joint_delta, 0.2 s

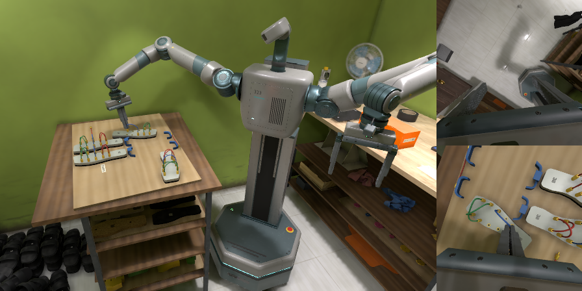R joints 46 113 -81 84 121 -69 -99, 207 -782 87, -3 20 -98, 88 -45 -12, 3. L joints -21 128 28 117 122 -76 39, 472 380 319, 0 0 -100, 0 -100 0, 128. Torso joints 683. Base. Camera 1315 275 833, -79 -34 -51, -42 91 4

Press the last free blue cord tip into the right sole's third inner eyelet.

R534528439499574533514497 B500500500
